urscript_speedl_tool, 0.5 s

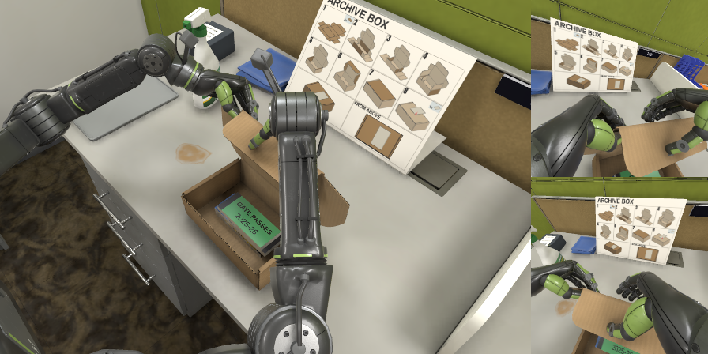R 9 558 579, -53 80 29, 71 23 66, 55, tips 12 12 125, 21 82 125, 4 82 125, -13 82 122, -28 84 110. L -25 579 643, 48 60 -63, -73 -11 -67, 0, tips 14 -36 125, 21 -47 124, 4 -50 123, -12 -51 121, -30 -51 110. Base. Camera 781, 1 76 65, 100 -1 0

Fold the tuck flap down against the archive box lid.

speedl(in_tool([-0.005, 0.001, 0.003, -0.05, -0.02, 0.00]), a=5) # right
rq_move(156) # right
set_thumb([0.007, 0.003, -0.001]) # right
set_index([0.000, -0.002, 0.000]) # right
set_middle([0.000, -0.002, 0.000]) # right
set_ring([0.000, -0.004, 0.000]) # right
set_little([0.000, 0.000, 0.000]) # right
speedl(in_tool([0.004, 0.000, 0.005, 0.01, -0.01, 0.08]), a=5) # left
rq_move(241) # left
set_thumb([-0.022, 0.085, 0.039]) # left
set_index([0.003, -0.038, 0.016]) # left
set_middle([-0.001, -0.016, 0.003]) # left
set_ring([-0.001, -0.016, 0.004]) # left
set_little([0.000, -0.009, 0.000]) # left
set_base([0.000, 0.000, 0.000])
